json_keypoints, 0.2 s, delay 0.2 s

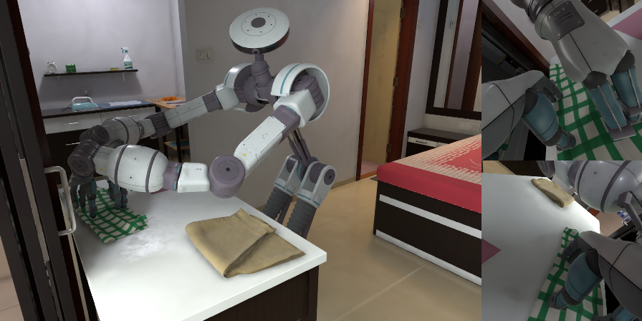R 768 -64 886, 3 2 -100, -7 100 2, 90, tips 21 3 153, 30 113 155, 6 113 155. L 878 -54 885, 6 -2 -100, -20 98 -3, 90, tips 22 -3 153, 30 -113 155, 6 -114 154. Base. Camera 997 1179 1394, -51 -80 -30, -84 55 -3
{"right": {"points": [764.8, -66.9, 1005.5, 772.1, -119.2, 884.5, 764.8, -9.6, 886.6], "thumb": [21.3, 2.7, 153.4], "index": [30.1, 113.1, 155.1], "middle": [6.0, 112.8, 154.5]}, "left": {"points": [871.6, -51.8, 1005.2, 867.1, -0.5, 883.7, 889.5, -108.0, 887.1], "thumb": [21.7, -2.8, 152.8], "index": [29.9, -112.6, 154.5], "middle": [6.0, -113.6, 154.5]}, "base": [0.0, 0.0, 0.000]}

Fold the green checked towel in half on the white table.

{"right": {"points": [764.8, -66.6, 998.9, 772.1, -119.0, 878.0, 764.8, -9.2, 880.1], "thumb": [21.5, 3.2, 153.1], "index": [30.1, 112.9, 155.0], "middle": [6.0, 112.2, 154.6]}, "left": {"points": [870.4, -51.5, 999.0, 865.9, -0.1, 877.4, 888.3, -107.9, 880.9], "thumb": [21.7, -2.5, 152.8], "index": [29.9, -112.8, 154.6], "middle": [6.0, -113.2, 154.5]}, "base": [0.1, 0.2, 0.000]}
